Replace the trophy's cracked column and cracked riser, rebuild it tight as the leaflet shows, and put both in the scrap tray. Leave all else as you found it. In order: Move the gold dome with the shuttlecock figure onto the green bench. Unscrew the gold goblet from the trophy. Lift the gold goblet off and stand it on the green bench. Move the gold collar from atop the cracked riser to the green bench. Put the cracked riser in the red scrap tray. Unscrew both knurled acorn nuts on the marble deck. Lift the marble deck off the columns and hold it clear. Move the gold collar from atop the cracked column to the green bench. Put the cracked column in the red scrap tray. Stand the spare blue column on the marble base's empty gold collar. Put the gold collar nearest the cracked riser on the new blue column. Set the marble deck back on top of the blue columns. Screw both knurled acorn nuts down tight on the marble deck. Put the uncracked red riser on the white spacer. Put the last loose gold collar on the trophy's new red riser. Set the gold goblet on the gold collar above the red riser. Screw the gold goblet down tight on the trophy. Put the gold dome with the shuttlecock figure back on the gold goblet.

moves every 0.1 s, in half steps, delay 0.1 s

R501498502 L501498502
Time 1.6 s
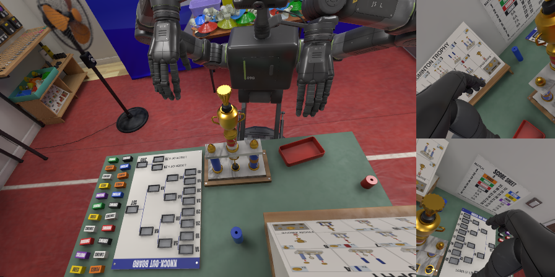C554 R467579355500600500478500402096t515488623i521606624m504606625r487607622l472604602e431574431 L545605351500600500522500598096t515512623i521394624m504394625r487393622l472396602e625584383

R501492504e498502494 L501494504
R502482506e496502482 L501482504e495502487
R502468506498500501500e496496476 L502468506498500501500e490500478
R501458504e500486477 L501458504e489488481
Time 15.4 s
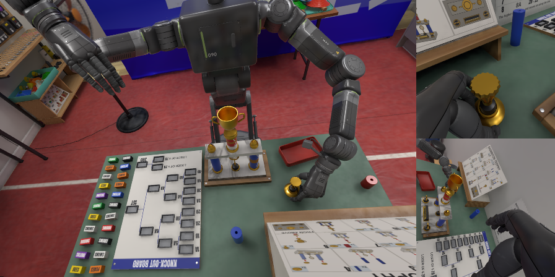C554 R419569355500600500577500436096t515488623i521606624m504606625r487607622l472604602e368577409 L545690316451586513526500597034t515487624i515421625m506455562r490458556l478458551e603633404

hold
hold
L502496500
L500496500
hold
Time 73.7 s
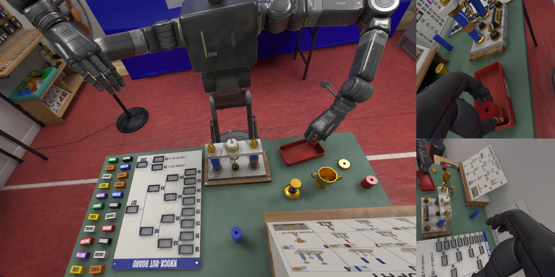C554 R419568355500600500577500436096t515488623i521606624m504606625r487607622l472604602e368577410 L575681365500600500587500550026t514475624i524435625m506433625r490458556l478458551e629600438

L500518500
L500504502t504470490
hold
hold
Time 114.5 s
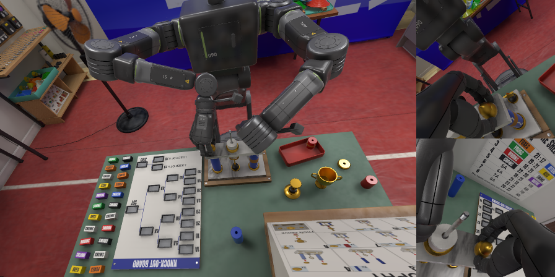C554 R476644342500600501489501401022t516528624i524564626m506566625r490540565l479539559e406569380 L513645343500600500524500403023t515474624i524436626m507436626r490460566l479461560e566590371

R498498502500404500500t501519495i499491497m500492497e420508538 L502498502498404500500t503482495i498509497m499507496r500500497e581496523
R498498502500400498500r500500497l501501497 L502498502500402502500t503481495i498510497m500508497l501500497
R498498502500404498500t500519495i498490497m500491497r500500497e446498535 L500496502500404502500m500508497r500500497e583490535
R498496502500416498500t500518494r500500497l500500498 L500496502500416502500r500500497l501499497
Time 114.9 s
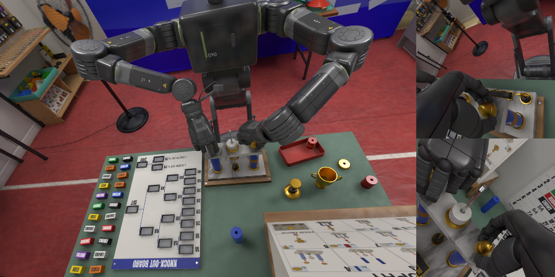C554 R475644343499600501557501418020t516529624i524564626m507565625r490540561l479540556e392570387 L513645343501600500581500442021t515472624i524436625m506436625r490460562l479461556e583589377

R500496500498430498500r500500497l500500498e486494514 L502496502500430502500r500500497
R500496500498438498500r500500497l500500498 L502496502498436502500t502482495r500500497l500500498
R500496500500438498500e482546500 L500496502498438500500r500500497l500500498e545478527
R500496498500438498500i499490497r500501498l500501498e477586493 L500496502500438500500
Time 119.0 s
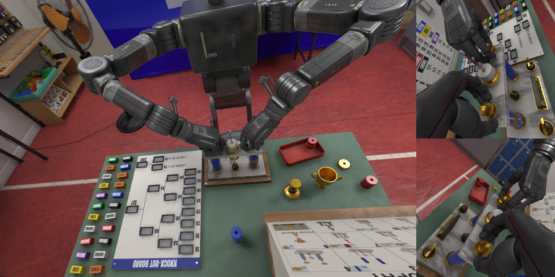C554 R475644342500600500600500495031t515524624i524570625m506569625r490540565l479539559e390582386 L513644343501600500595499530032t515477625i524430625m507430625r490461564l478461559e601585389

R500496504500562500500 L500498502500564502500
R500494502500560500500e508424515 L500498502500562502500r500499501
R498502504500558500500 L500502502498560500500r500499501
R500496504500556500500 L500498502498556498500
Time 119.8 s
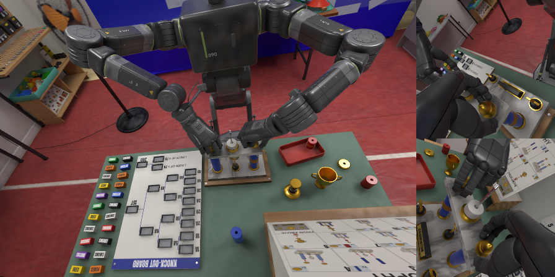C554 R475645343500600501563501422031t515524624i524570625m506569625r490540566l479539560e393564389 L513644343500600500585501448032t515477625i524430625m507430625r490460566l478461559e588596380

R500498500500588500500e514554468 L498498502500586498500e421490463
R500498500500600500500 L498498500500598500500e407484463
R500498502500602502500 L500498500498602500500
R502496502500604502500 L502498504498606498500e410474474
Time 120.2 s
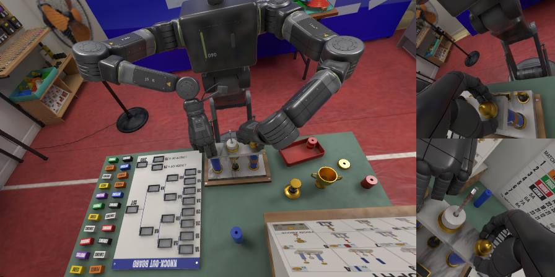C554 R475644342501600501499501400031t515524624i524570625m506569625r490540566l479539560e401570382 L512644342499600500533500406032t515477625i524430625m507430625r490460566l478461559e570594372

R502498504500602502500 L502498504500602498500e416454484
R502498504500572502500 L500496502500570498500
R500498504500530502500 L500498502500528498500
hold
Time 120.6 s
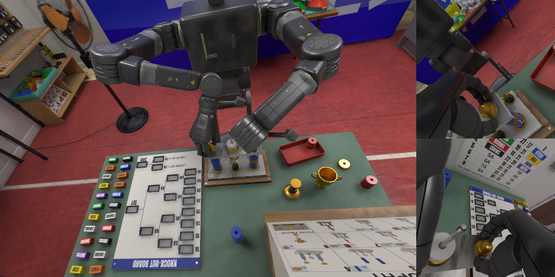C554 R475644342501600500450500413031t515524624i524570625m506569625r490540566l479539560e413571377 L513644343500600501483501401032t515477625i524430625m507430625r490460566l478461559e559588370

hold
R500500504
hold
Rt500505500i500496500m500496500 L500498502498498500500t500495500i500504500m500505500
R500498502500494500500 L500498502498494500500
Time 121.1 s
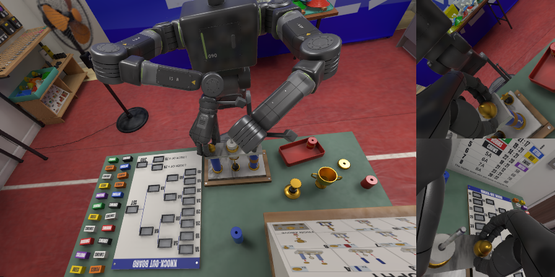C554 R475644343500600500451500413026t515526625i524568625m506567625r490540566l479539560e413571377 L513644342500600500484500401027t515474625i524432625m507432626r490460566l478461559e559588370

R500498502500488500500t500505500i500496500m500496500 L500498502500490500500t500495500i500504500m500505500
R500498502500480500500t500500499i500496500m500496500 L500498504500482500500t499500500i500504500m500506500
R500498502500470500500i500496500m500501500 L500498502500468500500i500504500m500501499
R500498502500452500500t500505499i500499500m500499500 L502498502500450500500t501494499i500501500m500503499
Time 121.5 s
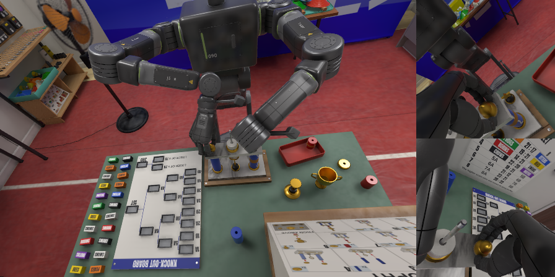C554 R475644342500600500464500407024t515526624i524565625m506565625r490540566l479539560e410571378 L513644343500600500498500400024t514474625i524435626m507435626r490460566l478461559e562589371

R500498502500434500500t500513498i499497499m500497499r500501498l500500498e441500525 L500498502500434500500t502485496i499503498m499505497r500500498l501500498e551502508
R500498502500416500500t501519495i499493497m500492497r500500497 L500498502500416500500t503479494i499507498m499509497r500500497
R498498502500404498500t501519494i499491497m500492497r500500497l501500497e422510539 L500498504500404502500i499508498m499510496l501500497e583498524
R498496502498404498500t501519494m500492497r500500497 L500496504500404502500r500500497
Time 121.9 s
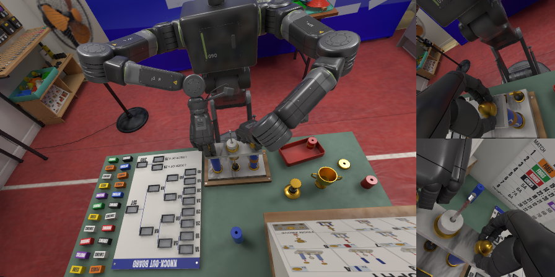C554 R475644343500600501522501402021t516529624i524565625m506565625r490540563l479539557e396572384 L513645342501600500554500416021t514472624i524435625m506436625r490460563l479460557e575590374

R500496502498412498500t500518495r500500497l501501498e455496531 L500496504500412502500r500500497l500500498
R500496502500422498500r500500497l500500498 L500496504500422502500t503481494r500500497l500500498
R500496502500432498500r500500497l500500498 L500496504498432502500r500500497l500500498e556484532
R500496500500436498500 L500496502498436500500
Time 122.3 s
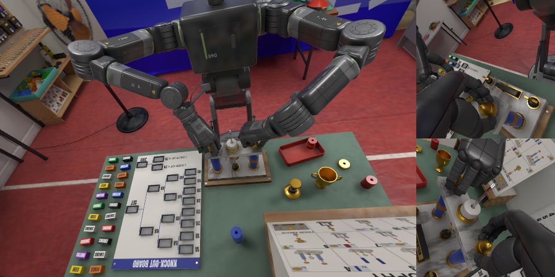C554 R475644343500600501576501435020t516529624i524565625m506565625r490540559l479540554e389572389 L513645342500600500594500465021t515471624i524435625m506436625r490460559l479460554e590588381

R502496500498436498500r500501498l500501498e486542498 L500496502500436500500r500499497l500499498
R502496500498434498500e485576492 L500496502500434502500
R500496500500432498500e494588487 L500496502500434502500
R500496502500432500500i498492498r499501499l500501498e510586481 L500496504500434500500r499499499l500499499
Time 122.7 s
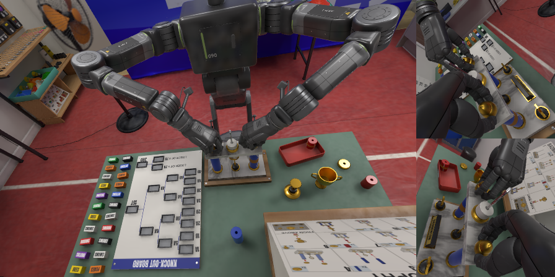C554 R475644343500600501596500471020t516529624i524564625m506564625r491541558l479541553e386585388 L513644342500600500600500506021t515471624i524435625m506436625r491459557l479459552e598582387

R502496502498434500500 L500496504500436500500e506440519
R502496502498436500500 L500496502500436500500
R502496502500436500500t499518494r500501499 L498496502500438500500i498509497r500499499e481420512
R502498502500440500500 L500496504500442500500e477436509
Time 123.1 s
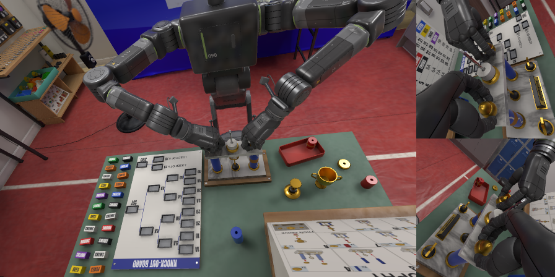C554 R475644342500600500598500518020t517529624i524565625m506565625r490542557l478541551e392594383 L513644342500600500586500551021t515471624i524435625m506436625r490458556l478459552e597568391

R502496502500444500500 L500498504500444500500e486474502
R502496504500444500500 L500498504500444500500e499512494
R502496504500436502500 L500498504500436500500e500540484
R502496504498420502500 L500498502500418500500e485538474
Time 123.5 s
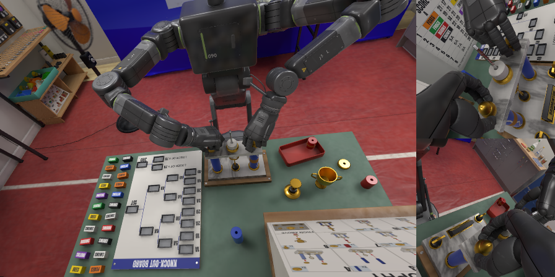C554 R475644342501600501577499563020t516529624i524565625m506565625r490542556l478542551e401596378 L513645343500600500551500586021t514471624i523435625m506436625r490458556l478459551e596568390

R502498504498406502500e592494463 L500496502500404500500
R502496504498398502500t497518495r500501499 L500496502500398498500
R500496504500394502500e598488474 L500496500500394498500
R502498504500394502500e593470483 L500496502500394500500
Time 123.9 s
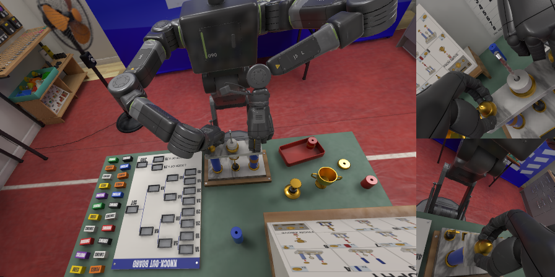C554 R475644342502600500514499599020t515529624i524565625m506565625r490543556l478542551e420594372 L513644343499600500479500598021t515472624i523435625m506436625r490458556l478459551e584569382

R502496504498410502500e575452489 L500496502500410498500
R500496504498450502500 L500496502500450498500
R501496506500482504500
L502496502502496498500
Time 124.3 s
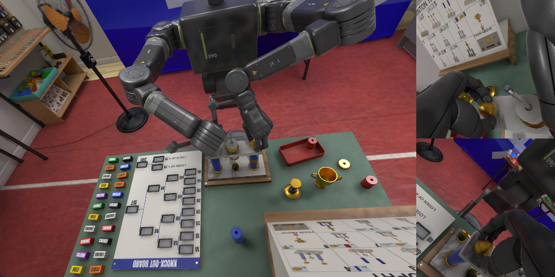C554 R475644342501600500483500598020t515529625i524565625m506565625r490543556l478542551e429588370 L513644343499600499450500587021t514472624i523435625m506436625r490458556l478459551e574569378

hold
hold
R500498504498504502500t499511497i499495499m500495498 L502496502500504500500t502488497i499505498m500505498
R500498504498508502500t500502500i500499500m500499500 L502498502500510500500t500498500i500501500m500501500
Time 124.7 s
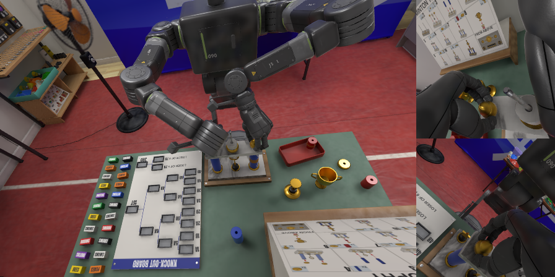C554 R475644342501600500484500599021t515529625i524565625m506565625r490543556l478542551e429588370 L513644342500600500451500587021t515472624i523435625m506436625r490458556l478459551e574569378

R500498504500516502500t500499500i500501500m500501500 L500498502500516500500t500501500i500499500m500499500
R500498502500526500500t500499500i500502500m500501500 L500498504500526500500t499501500i500499500m500498500
R498498502500544500500t500499500i500502500m500502500e472500503 L500498502500544500500t499502500i500498500m500498500
R498500502500560502500t500498500i500502500m500503500 L500498502500560500500t500502500i500498500m500497500
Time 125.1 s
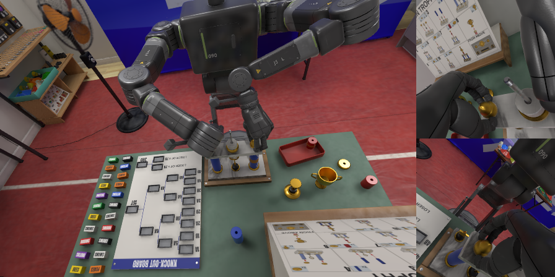C554 R475644342501600500504500600025t515526625i524567626m506567625r490543556l478542551e425589371 L513644342500600500469500595026t515474625i523433625m506434625r490458556l478459551e579570379

R498498502500580502500t500497500i500503500m500504500 L500498504500580500500t500503500i500498500e572504534
R498498502500594500500t500496500i500502500m500502500r500499501l500499501 L500500504500594500500t500501500
R496496502500596498500t500498500r500499502l501498503e412496526 L500498504500596502500m500498500r500502503l500501503e567510540
R498498502500590498500r500498506l501498505 L498498504500590502500r500502506e551494536
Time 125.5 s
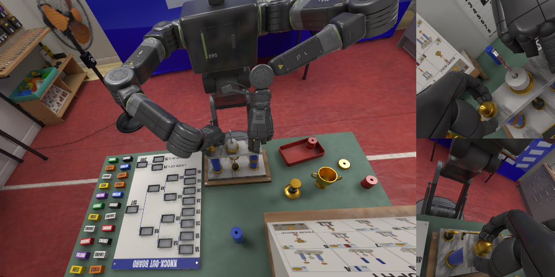C554 R475644342500600500563500578032t515523625i524570626m506570625r490542557l478540552e410589375 L513645343501600501533499595030t515476625i523431625m506431625r490458557l478459552e593571387

R498498502500582498500r500499504 L498496502500580502500i500499500
R498498502500572498500t500501500r500497504 L500496500500572502500m501500500l501502503
R498498502500564500500r500498503l500500502e451484528 L500498500500566502500m501500500r500500502l501502503
R498496502500562500500t500501499r500499503 L500498500498564502500r500500502l501501503e516540500
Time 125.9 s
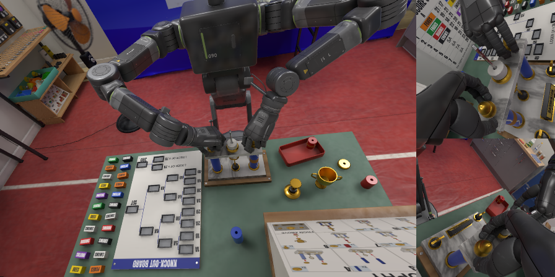C554 R475644342500600501594500534031t515523625i524570626m506570625r490539563l479539556e396586381 L513644343500600501577499564031t515476625i523430625m506430625r490460562l479461556e598571391

R498496502500566500500l500500502 L500496500498564500500r500500502e519574494
R500498502500568500500r500500502l500500502 L500498502498566500500r500500502l500500502e511592487
R500498502500566500500r500501502 L500498502500568500500r500500502e500592484
R500498504500564498500 L502500502500566500500e484578482
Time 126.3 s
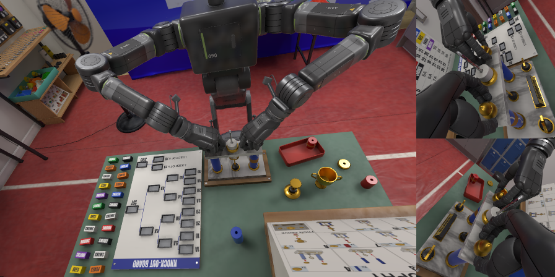C554 R475644342500600501599501486030t515524624i524570626m506570625r490539565l478539559e390579387 L513644343500600500598500521031t515476625i523430625m507430625r490460565l479461559e601588388

R500496502498562498500e504430520 L500500502500564500500
R498498504500562500500 L500500502500562500500
R500494504500560500500e529426511 L498496502498560500500
R500498504500554500500e521460504 L500498502498556500500
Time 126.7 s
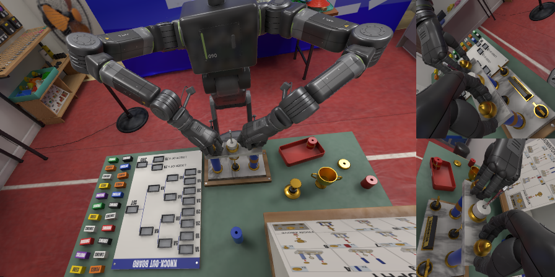C554 R475644342500600500583500444030t515524624i524570626m506570625r490540566l478539559e392563390 L513644343500600500597500476031t515476625i523430625m507430625r490460566l479461559e594596383

R500500504502552500500e508496497 L500498502500552500500
R500498502502556500500e497524490 L498498502500554498500
R500498500500570500500e498548480 L498498502500570498500
R500498500498588500500e521540469 L498498500500588498500e421492463
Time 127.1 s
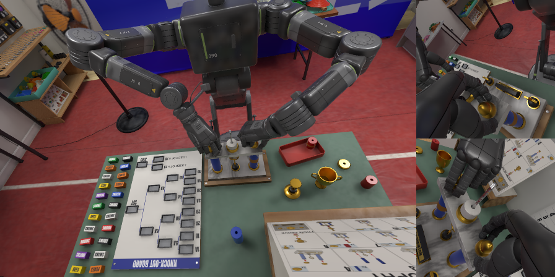C554 R475644343500600501544501410030t515524624i524570626m506570625r490540566l478539559e393567388 L513644343500600500572500430031t515476625i523430625m507430625r490460566l479461559e584597378

R500498500500600500500 L498500502500598500500
R502496500500604502500 L500498502498602500500e410486470
R502498502500606502500 L502498502500604498500e411468476
R502498504500602502500 L502496502500600498500e416450484
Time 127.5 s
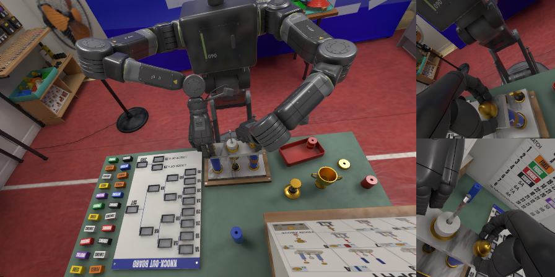C554 R475644342501600500480500402031t515524624i524570626m506570625r490540566l478539559e406568380 L513644343499600500514500401031t515476625i523430625m507430625r490460566l479461559e566593371

R501498506500570502500 L500498502500568498500
R500498504500528502500 L500496502498528498500
R500498502
hold
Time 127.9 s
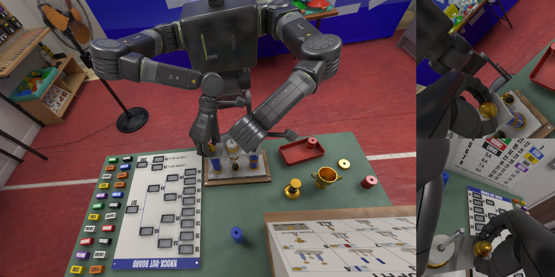C554 R475644342501600500451500413031t515524624i524570626m506570625r490540566l478539559e414568378 L513644343500600500483500401031t515476625i523430625m507430625r490460566l479461559e559589370

hold
hold
R500498502500496500500t500504500i499495500m500495500 L500500502500496500500t500494500i500503500m500505500
R500498502500492500500i499494500 L500498504500492500500i500504500
R500498504500484500500t500504500i500494500m500495500 L500498504500484500500t500494500i500504500m500505500
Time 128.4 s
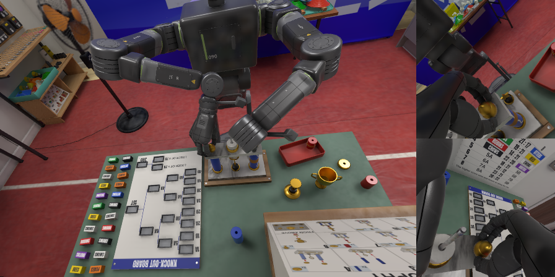C554 R475644342500600500453500412025t515526624i524566626m506566626r490540566l478539559e414568378 L513644342500600500486500401025t515473625i523433625m507434626r490460566l479461559e560589370

R500498504500474500500t500499500i500494500m500495500 L500498502500474500500t500499499i500504500m500506499
R498498502500456500500i500499500m500497500 L500498502500456500500i500504500m500501499
R498498502500440500500t500507498i499496498m500497498r500500499e446502520 L500498502500438500500t501493499i500501500m500503499e543502509
R500498504500420500500t501515497i499493497m500495497r500500497l501500498 L502498502500418500500t502485497i499503499m499506498r500500498l500499499
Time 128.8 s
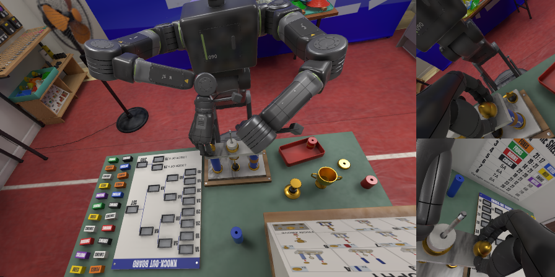C554 R475644342500600500482500402023t515525624i524564626m506563625r490540566l478539559e406569381 L513644343500600500517500401024t514474625i524435626m507435625r490460566l479461559e566590371

R502498504500406500500t501514497e424514535 L502496502500406500500t503479495i499506498m499509497r500500497l501500497e583500520
R502496504500406498500t501514497i499491498m500494498r500500497l501501497 L502498504500406502500t503479494i499508497m499510496r500500497l501499497
R500496504500412498500t501515496i498490497m500493497r500500497e450500534 L500496504498412502500i499509497m500511496r500500497e582494531
R500498504500420498500t501517496i498489497m500492497r500500497l500500498 L500496504500420502500r500500497l501499498
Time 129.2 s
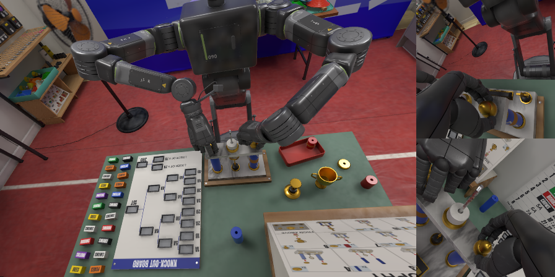C554 R475644342500600501547501412020t515528624i524564626m506563625r490540562l479540556e392570388 L513644342501600500574499433021t514471625i524435625m506436625r490460562l479460556e582589377

R500496504500428498500t501516495r500500497l500500498e478498517 L500496504500428502500r500500497l500500498
R500496502500434498500t502516495r500500497l500500498 L500496504500434502500m499510496r500500497l500500498
R500496502498436498500l500501498e482544498 L500496504500438500500e544478529
R500496502498434498500r500501498l500501498e481582490 L500496504500436500500r500499498l500499498
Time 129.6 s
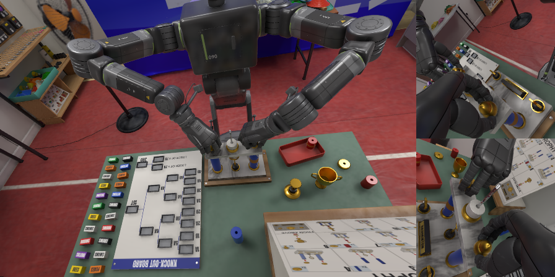C554 R475644342500600501584500445020t515528624i524564626m506563625r491540559l479540553e388574390 L513644342500600500597500477021t514471625i524435625m506435626r490460559l479460554e594586383

R500496504498432500500e490594485 L500496504498432500500
R500496504500430500500e504592481 L500496504498430500500
R500496504500434500500r499501499l500501499e518580478 L500496504500434502500r500499498l500499499e510474515
R498496504500434500500 L498496504500436502500e498434518
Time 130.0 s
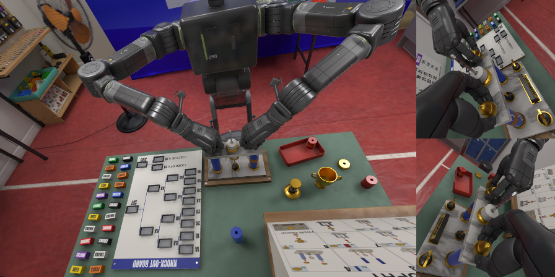C554 R475644342500600501600500497020t515528624i524564626m506563625r490541557l478542552e388592386 L513644342500600500595500532021t514471625i524435625m506436625r490459557l478459552e600579389

R498496504498436500500 L498496504500438500500
R498496504498440500500r500501499 L498496504500440500500r499498499
R498496504500444500500 L498496504500442500500e480458504
R498496502500444500500 L498496504500444500500e494496497
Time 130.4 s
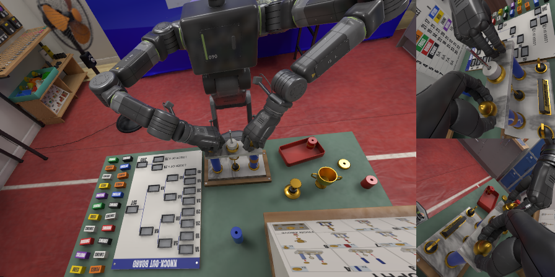C554 R475644342500600500594499535020t515528624i524564626m506563625r490542556l478542551e396597381 L513644343500600500576500565021t514471625i524435625m506435626r490457556l478458551e596564392

R498496502500440500500 L498496504500440498500e503528488
R498496502498426500500 L498496502500424500500e493540477
R498496502498410500500e583488466 L498496502500406500500
R498496502498400502500 L498496502500398500500
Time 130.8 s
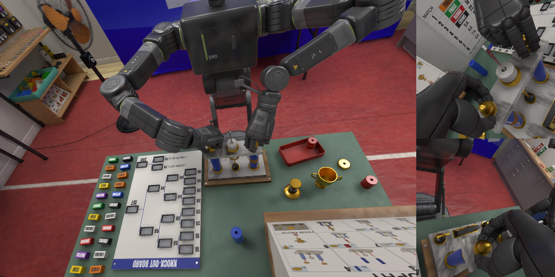C554 R476644342501600500562499579020t515528624i524564626m506563625r490542556l478542551e409597375 L513644343499600500532500595021t514471625i524435625m506435626r490457556l478458551e593569388

R496496502498396502500e599480470 L498496502500396498500
R496496502500396500500e590466479 L500496500500394498500
R496496502500404500500e575456489 L500496500500400498500
R496496502500438502500 L498496502500436498500
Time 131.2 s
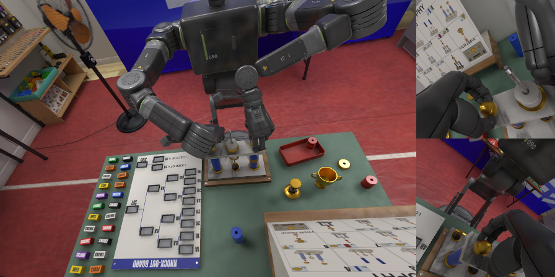C554 R476644342501600501486499599020t515528624i524564626m506563625r490542556l478542551e427591370 L513644343499600499454500589021t515471625i524435625m506436625r490457556l478458551e576568379

R498496500 L498496502
hold
L500498502
R498498502
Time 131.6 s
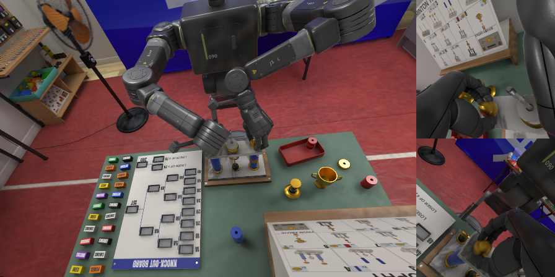C554 R475644342500600501482499598020t514528624i524564626m506563625r490542556l478542551e429590370 L513644343500600499450500587021t515471625i524435625m506436625r490457556l478458551e573568378

R498496502 L500496502
R498494502 L500494502
L500494502500498500500
hold
hold
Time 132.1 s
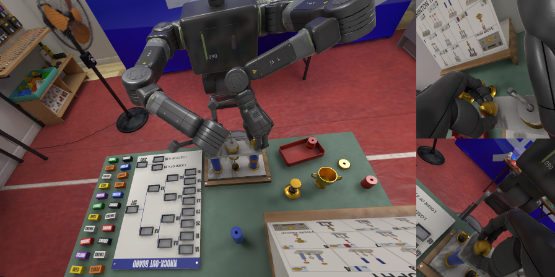C554 R475643342500600501482499598020t514528624i524564626m506563625r490542556l478542551e429589370 L513643343500600500450500586021t515471625i524435625m506436625r490457556l478458551e573568378

R498500502t503513497i498492498m500494498r500501500 L498500502t501485495i499507498m500507497
R498504502t501504499i499497499m500498499r500501500 L498502502t500495499i500502499m500502499
R498502502t500499500i500501500m500501500r500499500 Lt500501500i500499500m500499500
Rt500499500i500501500m500501500r500499500 Lt500501500i500499500m500499500
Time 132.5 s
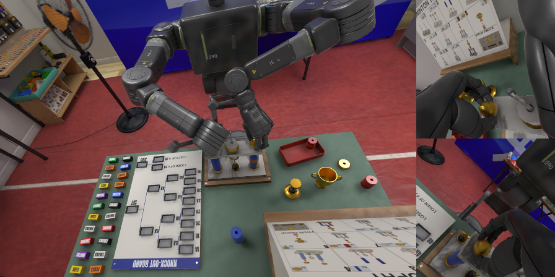C554 R475644342500600501482499598022t515527624i524564626m506564625r490543556l478542551e429590370 L513644343500600500449500586022t515472625i524434625m506435625r490457556l478458551e573568378

Rt500498500i500502500m500502500 Lt500501500i500498500m500498500
Rt500498500i500502500m500502500 Lt500502500i500498500m500498500
Rt500495500i500507500m500506500r500500501l500499501 Lt500506500i500494500m500495500r500501501l500501501
Rt500495500i500508499m500508499r500498503l500500503 L500498502t500507500i500493501m500493500r500501502l500502504
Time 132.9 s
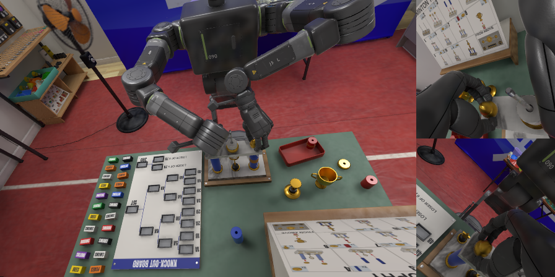C554 R475644342500600501482499598027t514525624i524567626m506567626r490542556l478542551e429590370 L513644343500600500449500586027t515475625i524432625m506433626r490457556l478458551e573568378

Rt501496500i500505499m500506499r500499506l501498505 Lt500505499i500496500r500502506l500501503
Rm500503500r500499504l500499503 Lt500502499r500501504l501501505
Rr500500503l501498503 Lr500501507l501501504
Rr500500502l501499503 L500482502l501501504
